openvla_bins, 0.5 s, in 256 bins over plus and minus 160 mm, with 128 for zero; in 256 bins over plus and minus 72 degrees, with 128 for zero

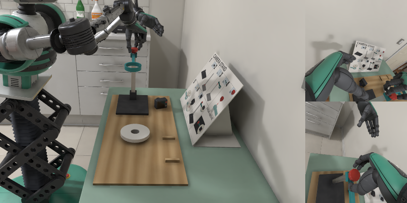R -87 -245 1264, -5 90 43, 50 -35 79, 46, tips 15 16 124, 24 77 125, 6 77 125, -10 40 66, -21 39 60. L -13 -370 1412, -1 80 -60, -100 -7 -7, 96, tips 15 12 123, 21 -106 124, 4 -106 125, -13 -107 122, -28 -104 102. Base. Camera 622, 5 -90 -44

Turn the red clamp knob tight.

129 128 128 134 36 82 98 128 132 128 127 125 128 128 125 128 128 128 128 128 128 128 128 128 128 128 128 128 255 128 128 128 128 128 128 128 128 128 128 128 128 128 128 128 128 128 128
